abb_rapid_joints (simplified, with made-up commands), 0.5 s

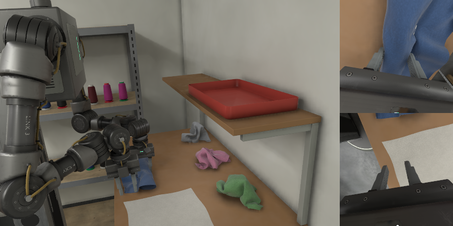R joints -16 21 -37 128 20 -100 -67, 251 -194 87, 7 0 -100, 100 -1 7, 39. L joints -1 -3 -30 93 -32 -96 -29, 328 40 18, -1 0 -100, -100 1 1, 54. Torso joints 945. Base. Camera 258 -959 592, 20 93 -30, 97 -23 -7
T_ROB_R: MoveAbsJ [-16.1,21.1,-37.2,128.0,20.0,-99.9,-67.0], v10, fine, tool0;
T_ROB_R: g_MoveTo 39.2;
T_ROB_L: MoveAbsJ [-0.8,-3.1,-29.9,93.4,-32.1,-95.7,-28.9], v10, fine, tool0;
T_ROB_L: g_MoveTo 54.4;
Set_torso [944.5];
Set_base [0.0,0.0,0.0];

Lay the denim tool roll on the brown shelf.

T_ROB_L: MoveAbsJ [-0.7,-2.6,-30.4,93.4,-32.0,-95.0,-28.4], v10, fine, tool0;
T_ROB_L: g_MoveTo 44.4;
